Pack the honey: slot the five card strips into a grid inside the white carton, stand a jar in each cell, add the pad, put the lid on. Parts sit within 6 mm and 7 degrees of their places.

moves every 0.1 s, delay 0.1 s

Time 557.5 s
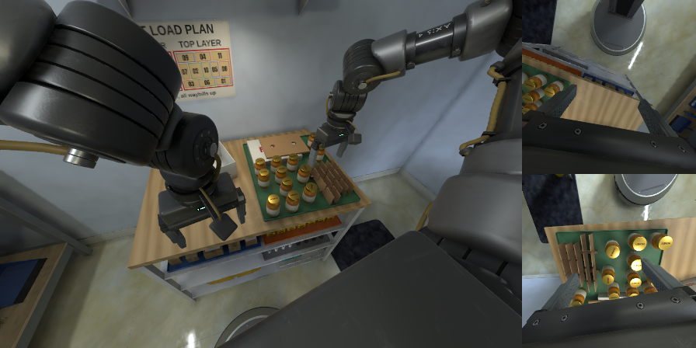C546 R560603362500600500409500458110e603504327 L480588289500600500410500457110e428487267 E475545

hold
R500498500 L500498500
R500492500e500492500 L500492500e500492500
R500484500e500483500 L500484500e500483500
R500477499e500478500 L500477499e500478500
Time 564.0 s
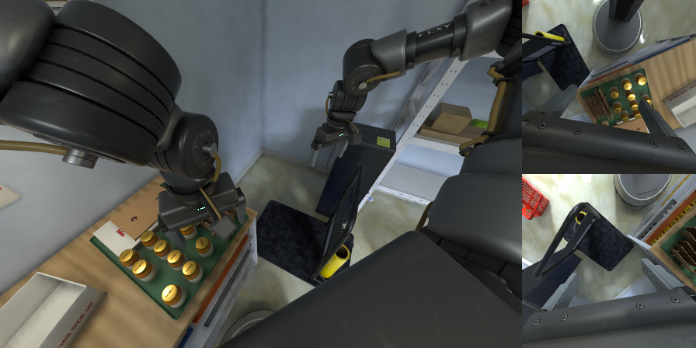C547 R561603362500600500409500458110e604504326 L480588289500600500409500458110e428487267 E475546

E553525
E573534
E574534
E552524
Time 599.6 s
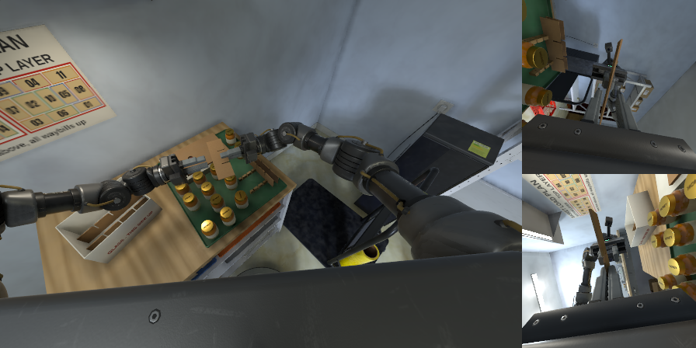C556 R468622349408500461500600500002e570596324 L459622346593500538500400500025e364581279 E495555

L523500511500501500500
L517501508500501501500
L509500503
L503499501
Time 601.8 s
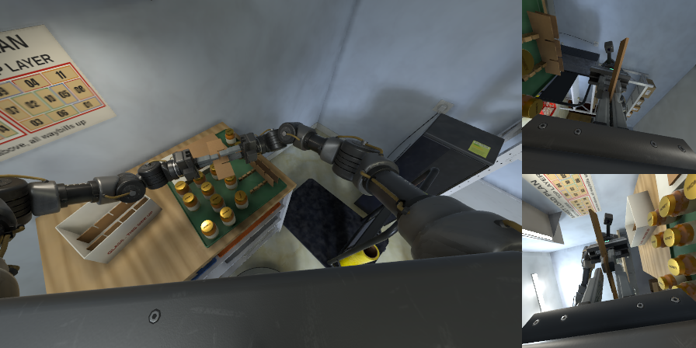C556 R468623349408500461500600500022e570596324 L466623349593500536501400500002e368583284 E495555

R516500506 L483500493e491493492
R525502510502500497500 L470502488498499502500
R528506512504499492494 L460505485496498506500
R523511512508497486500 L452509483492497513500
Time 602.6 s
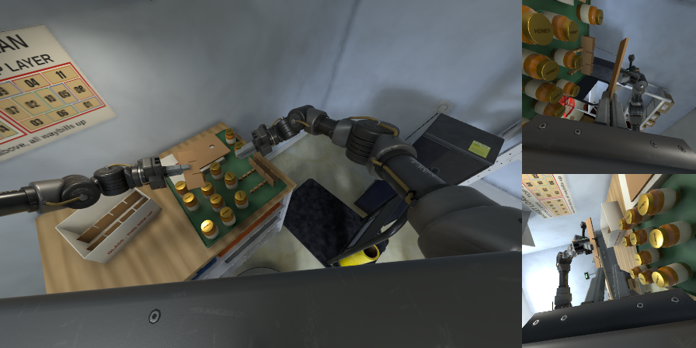C556 R483629356414531460526595517016e575581329 L438628339587529540524404517002e353567266 E495555

R515519510514496477500 L445515482485495522500e489479474
R515518510514496477500 L444515481485495522500
R514517510514496477500 L443515482485495522500
R515518511514496476500 L442515482485495523500
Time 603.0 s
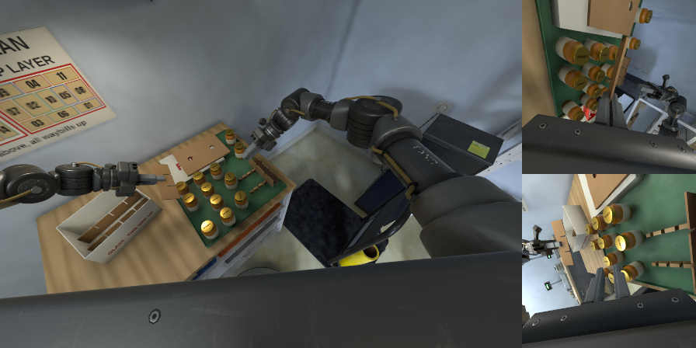C556 R490639361435568466557573539016e568567333 L411636330567565536552425541002e347556252 E495555

R516516512514496476500 L443514481485495523500
R517516512514496477500 L443513480485494523500
R516515511514496477500 L443513480485494522500
R516516511514496477500 L442512480485495522500
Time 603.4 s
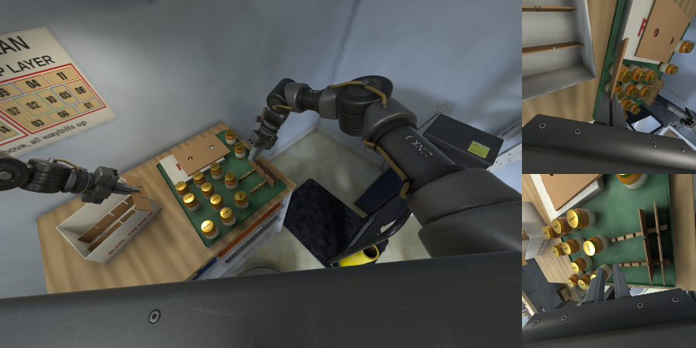C556 R496645366461589478572545553016e560560333 L390641323543587525566451557002e347552250 E495555

R516518512513496477500 L443511481485495522500
R513525510511497481500 L450510483487495520500
R510530508509497486500 L458507487489496517500
R506528504506498491500 L470505491492497513500
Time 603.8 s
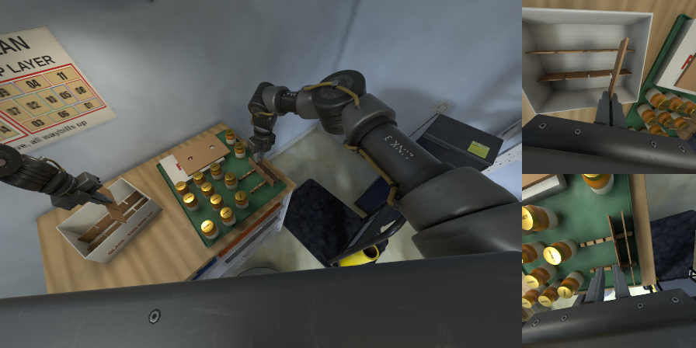C556 R502653371492600495577510563016e546558331 L366646314514599508570484569002e348550254 E495555

R503521501 L481503494495498509500
R501512499 L491501497
hold
hold
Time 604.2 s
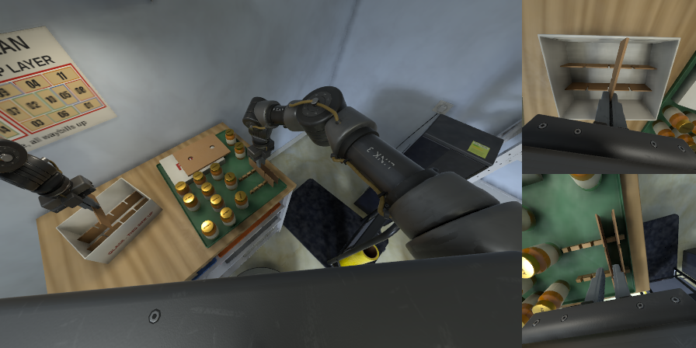C556 R504663372500600500577500564016e540565329 L357647311500600500569500572002e349550257 E495555

hold
hold
hold
hold
L498506498499500500500
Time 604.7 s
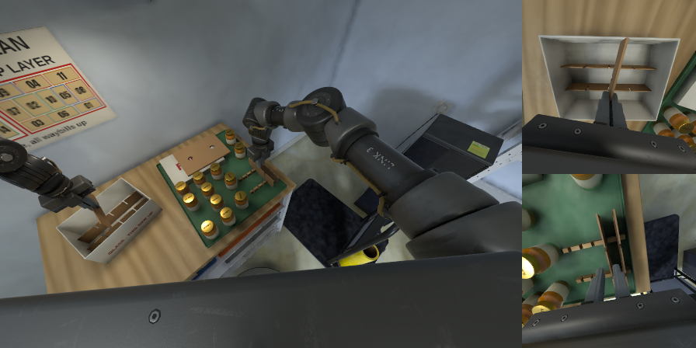C556 R504663372500600500577500564016e540565329 L357647311500600500569500572002e349550257 E495555

L496512497498500499500
L496516497499497499500
L497518498499494499500
L498519499500491500500
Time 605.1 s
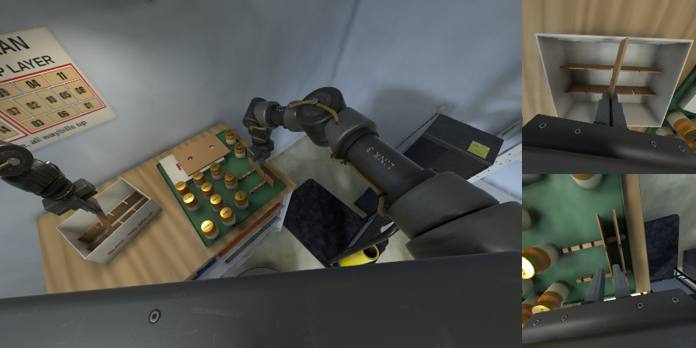C556 R504663372500600500577500564016e540565329 L355653310501600499567500574002e349552259 E495555

L500517500500488500500
L500514500500489500500
L500511500500492500500
L500511499500495500500
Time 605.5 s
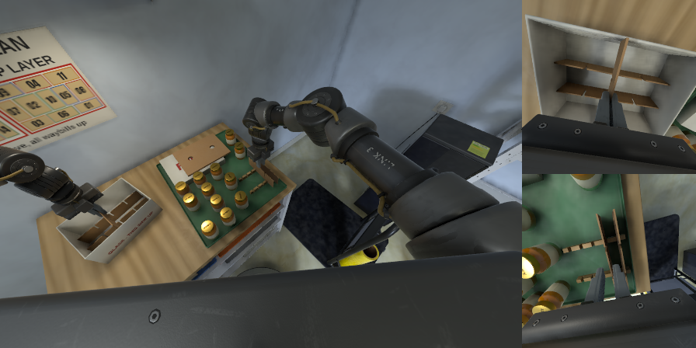C556 R504663372500600500577500564016e540565329 L355660310502600498555500583002e350555261 E495555

L500512500
L500513500
L501512500
L501511499
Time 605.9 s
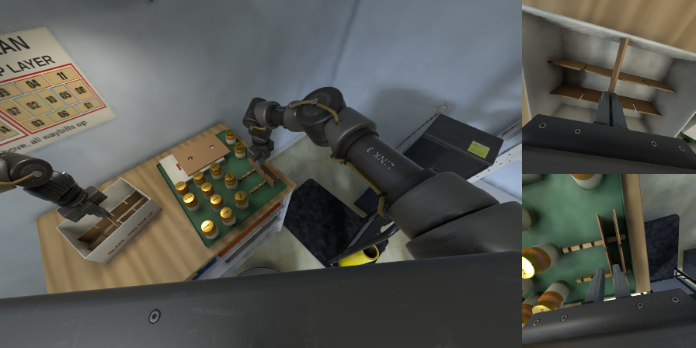C556 R504663372500600500577500564016e540565329 L355666310502600498553500585002e351558263 E495555

L500509500
L501507502
L503504504
L503502505
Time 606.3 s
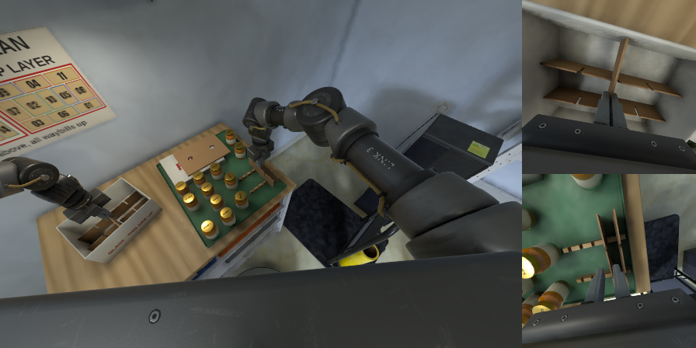C556 R504663372500600500577500564016e540565329 L355669311502600498553500585002e352560264 E495555

R500501500 L502502503
R500506500 L501504501
R500513500 L501507500
R501521499 L500510500
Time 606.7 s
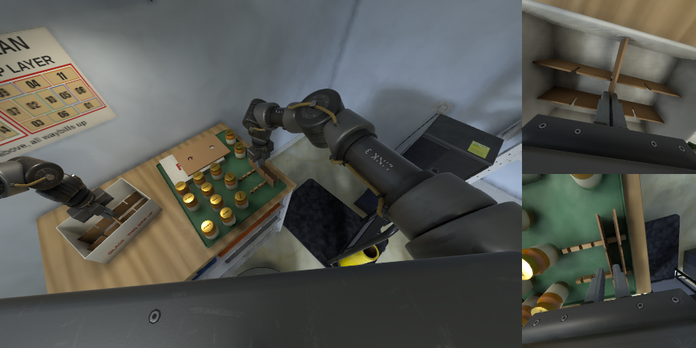C556 R504666372500600500577501564016e538567328 L356671312502600498553500585002e353561266 E495555

R501524500 L500511500
R500522500 L501511500
R500516500500500500484 L501510500
R500509500 L500507499
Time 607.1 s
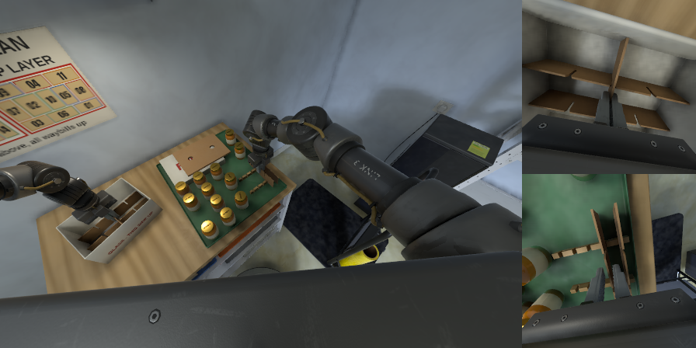C556 R504674372500600499577501564016e534575325 L356676312502600498553500585002e354564268 E495555

L500504499
hold
L500501500
hold
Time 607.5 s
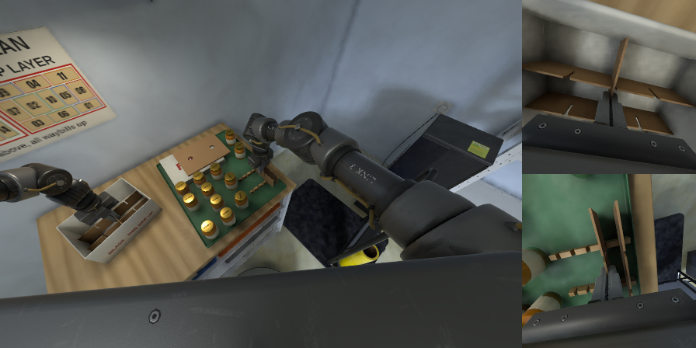C556 R504675372500600500577501564002e534576324 L356677312502600499553500585002e354565268 E495555

hold
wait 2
L500501500500500500514
hold
hold
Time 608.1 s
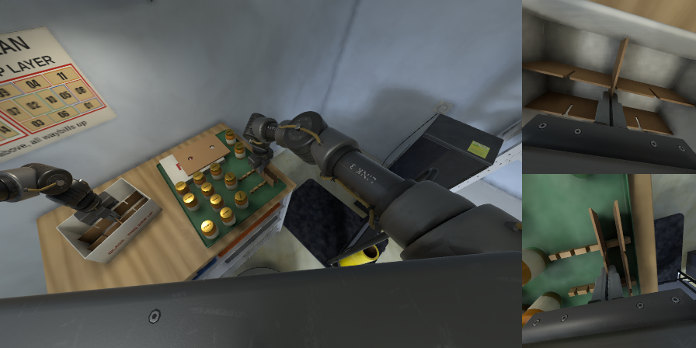C556 R504675372500600500577501564002e534576324 L356677312502600499553500585006e354565268 E495555

hold
hold
L500499500
hold
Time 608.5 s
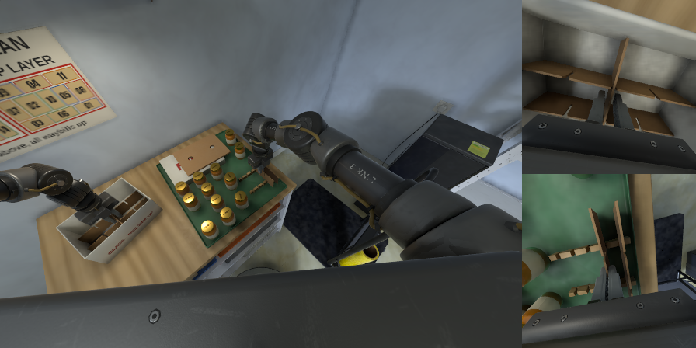C556 R504675372500600500577501564002e534576324 L356677312502600499553500585016e354565268 E495555

hold
hold
R500492500 L500491500
R500482500 L500481500
R500469500 L501467500
